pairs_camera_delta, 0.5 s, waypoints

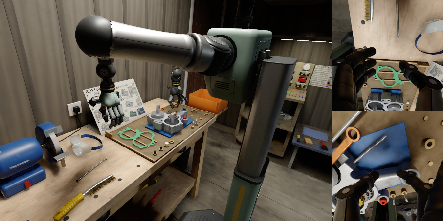R 64 -39 1350, -1 91 41, 77 -25 59, 32, tips 0 -26 145, 23 98 133, 0 24 147, -23 102 129. L -253 50 853, -4 92 40, -79 -27 55, 42, tips 0 31 144, 23 -30 146, 0 -29 146, -23 -29 146. Base. Camera 632, 4 -91 -40

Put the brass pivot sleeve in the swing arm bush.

R: position x=-119 y=-44 z=+115 rotation rx=-0.1 ry=+1.3 rz=+2.1 grip=-1 thumb thumb_x=+0 thumb_y=+0 thumb_z=+0 index index_x=+0 index_y=+4 index_z=-4 middle middle_x=+0 middle_y=+0 middle_z=+0 ring ring_x=+0 ring_y=+0 ring_z=+0 | L: position x=+0 y=+1 z=+0 grip=+1 thumb thumb_x=+0 thumb_y=+1 thumb_z=+0 index index_x=+0 index_y=+0 index_z=+0 middle middle_x=+0 middle_y=+0 middle_z=+0 ring ring_x=+0 ring_y=+0 ring_z=+0
